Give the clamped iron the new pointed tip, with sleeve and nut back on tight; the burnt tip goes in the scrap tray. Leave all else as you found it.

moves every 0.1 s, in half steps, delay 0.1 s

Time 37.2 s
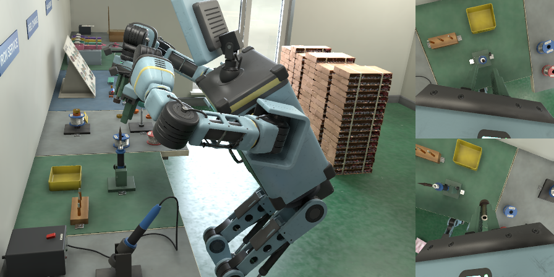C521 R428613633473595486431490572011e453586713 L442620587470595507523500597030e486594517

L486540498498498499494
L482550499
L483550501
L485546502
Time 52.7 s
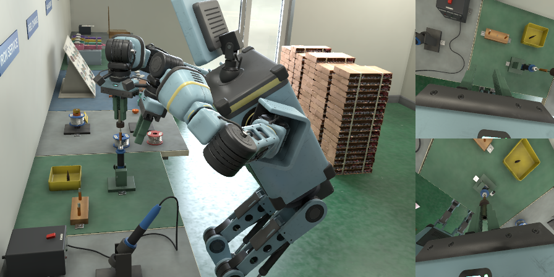C521 R439621587498600502407498536011e451586661 L458616537467594492477500597038e519597487

R500546500
R502546501
R500544500
R500538500
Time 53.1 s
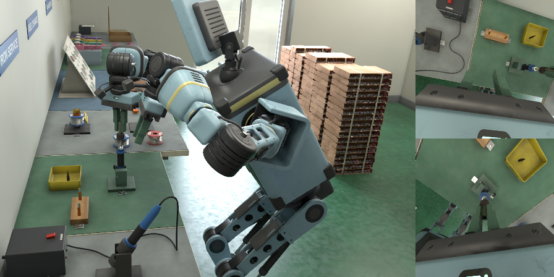C521 R439631587498600501407498536011e449592663 L458616537467594492477500597038e519597487

R500530500
R500524500
hold
hold
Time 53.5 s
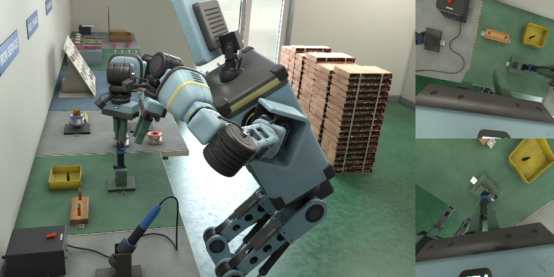C521 R439637587499600501407498536011e448594663 L458616537467594492477500597038e519597487

R500502500500500500522
hold
hold
hold
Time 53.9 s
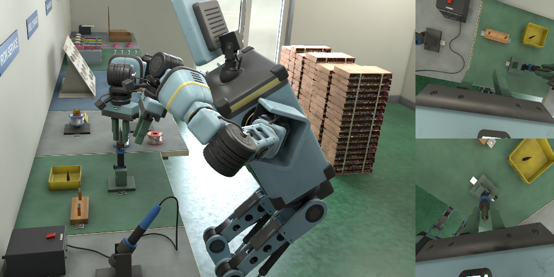C521 R439637587498600501407498536033e448594663 L458616537467594492477500597038e519597487

R500502500
R500518500500496500500
R499532498498492499500
R499528498498490499500
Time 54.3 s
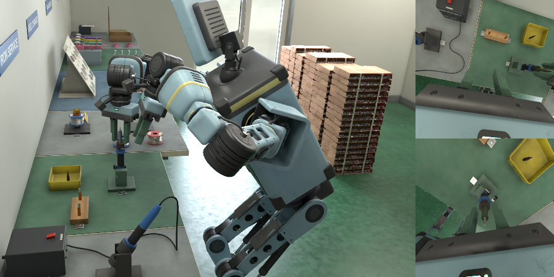C521 R439641587499600501406498533033e447596664 L458616537467594492477500597038e519597487

R498512499500490500500
hold
R500500500500498500500
hold
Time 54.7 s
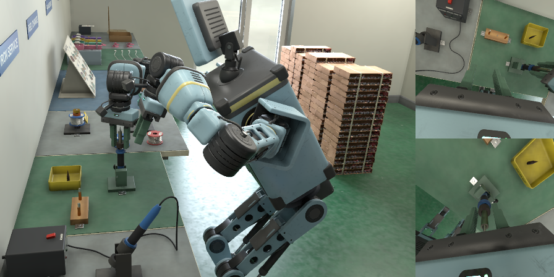C521 R439642587499600501404498529033e447597664 L458616537467594492477500597038e519597487

R500500500500500500467
hold
hold
hold
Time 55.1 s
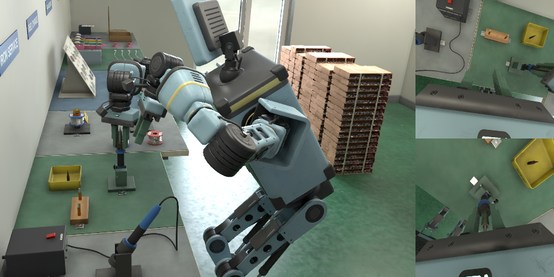C521 R439643587499600500404499529024e447597664 L458616537467594492477500597038e519597487

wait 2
R500500500500546500500
R500500500500592500500e503486503
R500500500500610500500
R500500500500610500500
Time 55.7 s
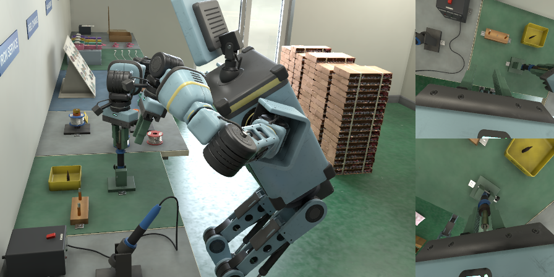C521 R439643587499600501425499567024e447595664 L458616537467594492477500597038e519597487

R500500500498610499500
R500500500498612501500
R500500500500612500500
R500500500498612499500
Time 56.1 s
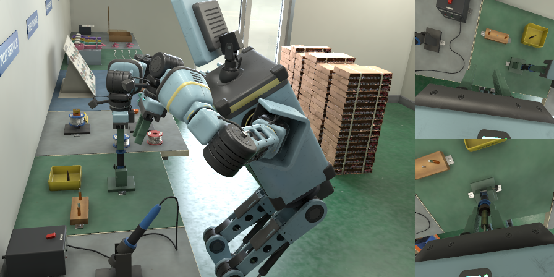C521 R439643587499600501510499600024e448594664 L458616537467594492477500597038e519597487

R500500500498612501500e503482503
R500500500498612499500
R500498500498610499500
R500498500498610501500
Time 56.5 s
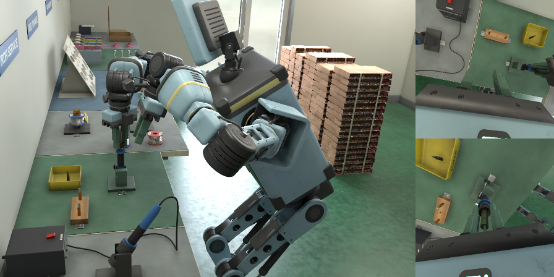C521 R439643587500600500574500568024e448591664 L458616537467594492477500597038e519597487

R498498499498610501500
R498498499500612500500
R498498499500612500500e508478500
R498498499498612501500
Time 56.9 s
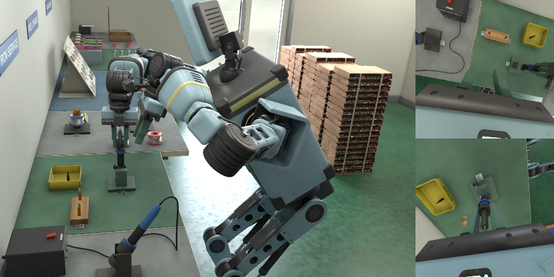C521 R439643587500600500598500480024e450587665 L458616537467594492477500597038e519597487

R498498499499610502500
R498498499498612499500
R498498499498612499500
R498498499500612500500
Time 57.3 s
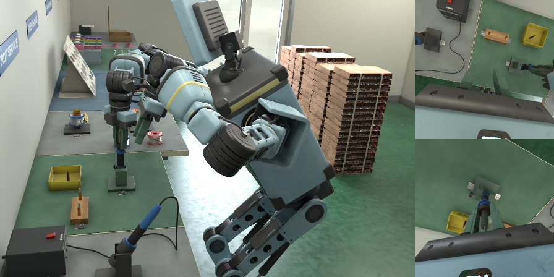C521 R439643587499600500560500420024e451583664 L458616537467594492477500597038e519597487

R498498499498610499500e513472497
R498498499498612501500
R498496499500612500500
R498496499498596499510
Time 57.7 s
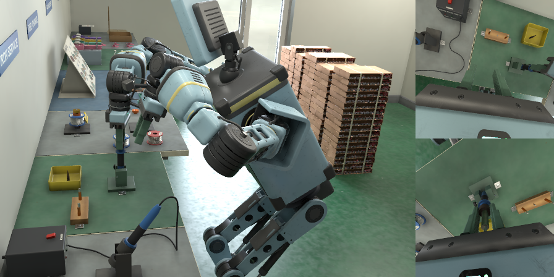C521 R439643587499600500481500402024e454578663 L458616537467594492477500597038e519597487

R498496499499518502508
R499498502500436500500
R500502500500396500500
R500502500502388501500
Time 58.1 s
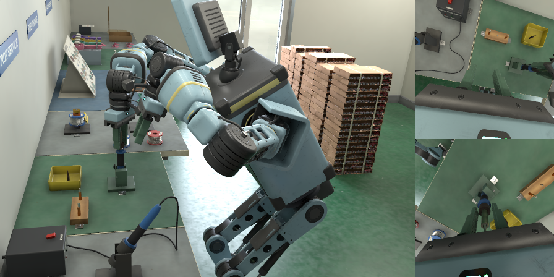C521 R439642587499600499486499401032e453580664 L458616537467594492477500597038e519597487

R500502500501390502500e491518502
R500502500500388500500
R502500501500388500500
R500500500502390501500
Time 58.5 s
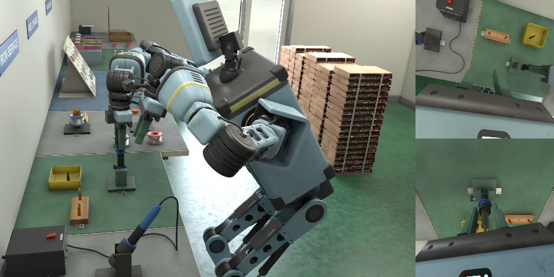C521 R439643587499600499564500423032e450585665 L458616537467594492477500597038e519597487

R500500500502388501500e494516498
R500502500500388500500
R500500500500390500500
R502502501502390501500
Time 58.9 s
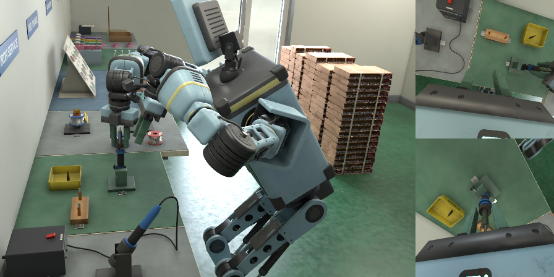C521 R439643587499600500600501506032e449589665 L458616537467594492477500597038e519597487

R500500500500388500500e496512499
R500500500500388500500
R500500500500390500500
R500502500502390501500
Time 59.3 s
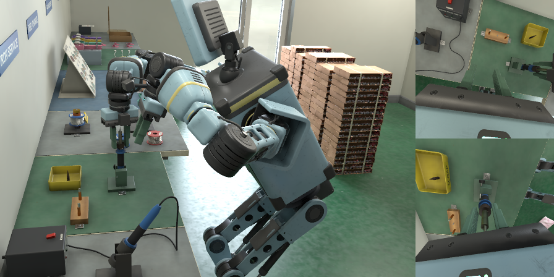C521 R439643587500600500562500578032e448592665 L458616537467594492477500597038e519597487

R500500500502390501500e499508498
R500500500500390500500
R500500500500390500500
R500502500502388501500
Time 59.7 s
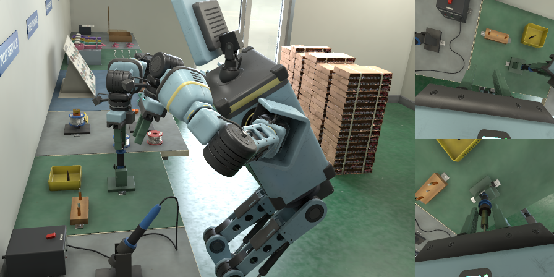C521 R439643587499600500495500600032e447595664 L458616537467594492477500597038e519597487

R500500500502388501500
R500500500500390500500e498508499
R500500500500388500500
R500500500500396500500
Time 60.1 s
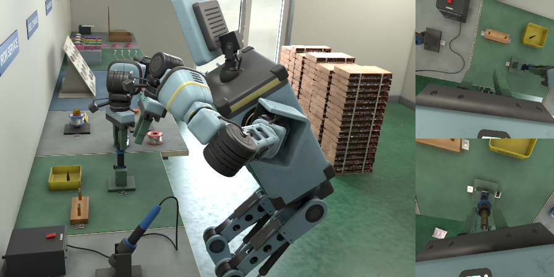C521 R439643587499600500416499555032e447597664 L458616537467594492477500597038e519597487

R500500500502434501500
hold
hold
hold
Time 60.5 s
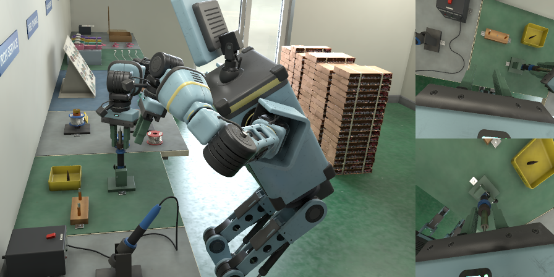C521 R438643587498600501404498529032e447598664 L458616537467594492477500597038e519597487

R500500500498546499468
R500500500498592499500e501490502
R500500500500610500500
R500500500500612500500
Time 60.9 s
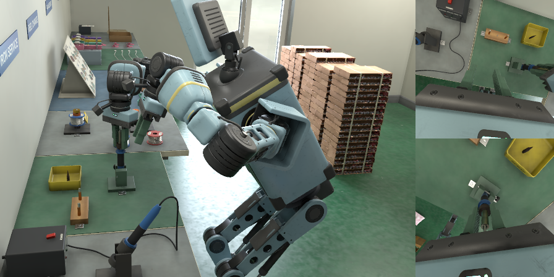C521 R439643587499600500425499566024e447596664 L458616537467594492477500597038e519597487

R500500500498612499500
R500500500498610499500e503482503
R500500500498612499500
R500500500498612499500
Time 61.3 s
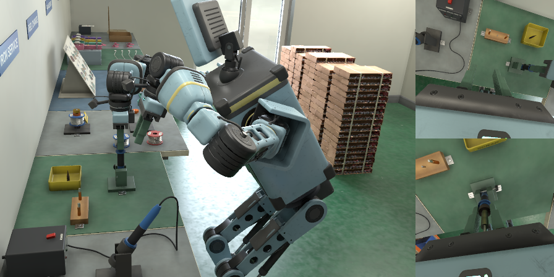C521 R439643587499600501510499599024e448593664 L458616537467594492477500597038e519597487

R500500500498610499500
R500500500498610501500
R500500500498612501500
R498500499498612501500
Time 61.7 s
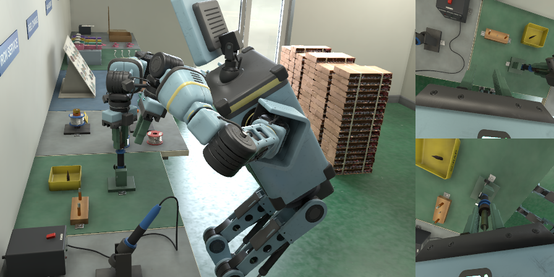C521 R439643587499600500580500560024e448591664 L458616537467594492477500597038e519597487

R498498499498610501500
R498498499498612501500
R498498499498612501500e506478500
R498498499498610501500
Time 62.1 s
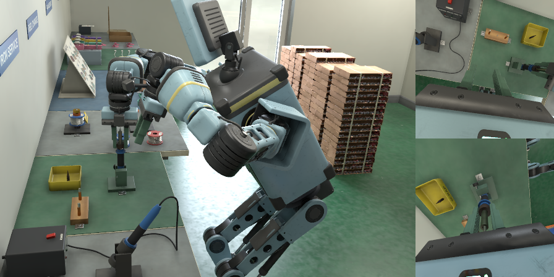C521 R439643587499600500600501491024e449588665 L458616537467594492477500597038e519597487

R498498499498610499500
R498498499498612499500
R498498499498612499500
R498498499498612499500e511474499
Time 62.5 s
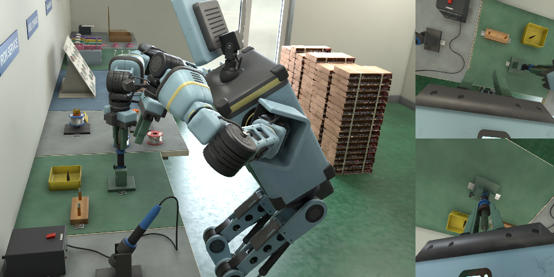C521 R439643587499600500560500420024e451584664 L458616537467594492477500597038e519597487

R498498499498612499500
R498498499498610499500
R498498499498612499500
R498498499498596501510
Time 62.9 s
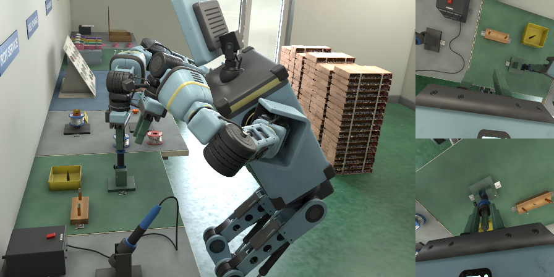C521 R439643587499600500481500402024e453579663 L458616537467594492477500597038e519597487

R498498499498518501508
R500498500500436500500
R500500500502396501500
R500502500502388501500e491520504
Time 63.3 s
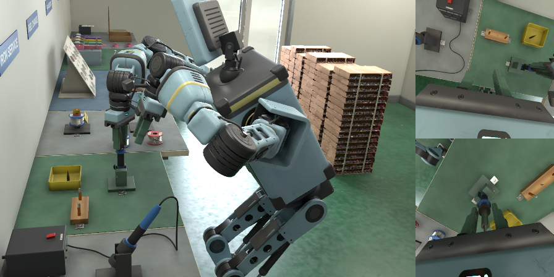C521 R439643587498600500496500400032e452581664 L458616537467594492477500597038e519597487

R500502500500388500500
R500500500500390500500
R500500500502390501500
R502500501502388501500e496512501
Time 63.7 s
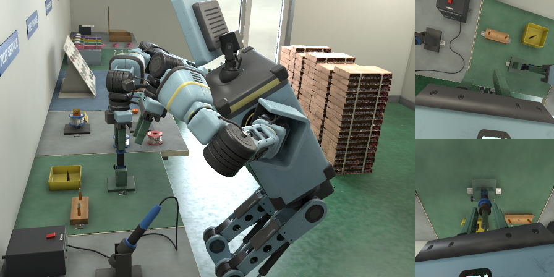C521 R438643587499600500571501430032e450585665 L458616537467594492477500597038e519597487

R502502501500388500500
R500500500500388500500
R500500500500388500500
R500500500502390501500
